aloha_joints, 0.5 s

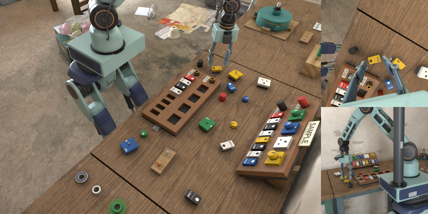R joints -53 36 -18 103 15 44 74, 412 314 63, 0 0 -100, 73 69 0, 60. Torso joints 347. Base. Camera 770 -602 777, -41 54 -74, 79 61 2
[-0.927, 0.627, -0.309, 1.793, 0.257, 0.763, 1.297, 0.43, 0.347, 0.000, 0.000, 0.000]

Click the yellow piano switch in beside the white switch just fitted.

[-0.913, 0.663, -0.293, 1.801, 0.269, 0.718, 1.277, 0.43, 0.347, 0.000, 0.000, 0.000]
